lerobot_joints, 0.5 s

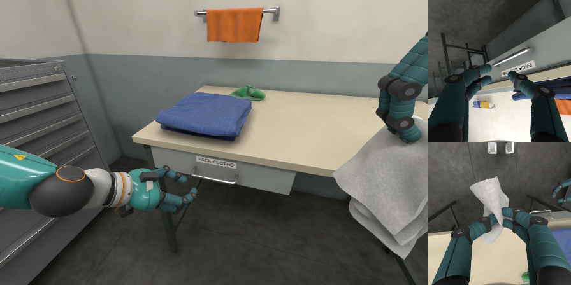R joints 103 62 -93 110 104 -69 -25, 426 -139 977, 1 10 -99, 0 99 10, 4, tips 0 -11 143, 12 10 144, -12 11 145. L joints 43 62 -82 105 -31 -27 -9, 469 186 745, 72 -44 -54, 65 70 29, 27, tips 0 23 146, 12 -22 147, -12 -22 147. Torso joints 486. Base. Head 17 32. Camera 194 26 1065, 81 25 -52, 29 -96 0
{"right_j1.pos": 103.1, "right_j2.pos": 61.8, "right_j3.pos": -92.8, "right_j4.pos": 109.6, "right_j5.pos": 104.0, "right_j6.pos": -68.8, "right_j7.pos": -24.6, "right_grip.pos": 3, "right_thumb_x.pos": 0.0, "right_thumb_y.pos": -10.5, "right_thumb_z.pos": 143.2, "right_index_x.pos": 11.5, "right_index_y.pos": 9.7, "right_index_z.pos": 144.2, "right_middle_x.pos": -11.5, "right_middle_y.pos": 10.6, "right_middle_z.pos": 144.9, "left_j1.pos": 43.1, "left_j2.pos": 61.8, "left_j3.pos": -82.0, "left_j4.pos": 105.0, "left_j5.pos": -30.8, "left_j6.pos": -26.9, "left_j7.pos": -8.8, "left_grip.pos": 22, "left_thumb_x.pos": 0.0, "left_thumb_y.pos": 22.9, "left_thumb_z.pos": 145.7, "left_index_x.pos": 11.5, "left_index_y.pos": -21.8, "left_index_z.pos": 146.7, "left_middle_x.pos": -11.5, "left_middle_y.pos": -21.7, "left_middle_z.pos": 146.7, "t1.pos": 486.0, "forward.pos": 0.0, "left.pos": 0.0, "turn_left.pos": 0.0, "pan.pos": 17.1, "tilt.pos": 31.6}

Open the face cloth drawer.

{"right_j1.pos": 103.1, "right_j2.pos": 61.8, "right_j3.pos": -92.8, "right_j4.pos": 109.6, "right_j5.pos": 104.0, "right_j6.pos": -68.8, "right_j7.pos": -24.6, "right_grip.pos": 0, "right_thumb_x.pos": 0.0, "right_thumb_y.pos": 12.6, "right_thumb_z.pos": 130.1, "right_index_x.pos": 11.5, "right_index_y.pos": -6.5, "right_index_z.pos": 136.5, "right_middle_x.pos": -11.5, "right_middle_y.pos": -8.0, "right_middle_z.pos": 136.7, "left_j1.pos": 48.6, "left_j2.pos": 55.3, "left_j3.pos": -89.0, "left_j4.pos": 102.9, "left_j5.pos": -26.6, "left_j6.pos": -41.1, "left_j7.pos": -22.2, "left_grip.pos": 23, "left_thumb_x.pos": 0.0, "left_thumb_y.pos": 24.0, "left_thumb_z.pos": 145.7, "left_index_x.pos": 11.5, "left_index_y.pos": -22.6, "left_index_z.pos": 146.7, "left_middle_x.pos": -11.5, "left_middle_y.pos": -22.4, "left_middle_z.pos": 146.7, "t1.pos": 486.0, "forward.pos": -0.1, "left.pos": 0.0, "turn_left.pos": 0.0, "pan.pos": 17.0, "tilt.pos": 31.6}
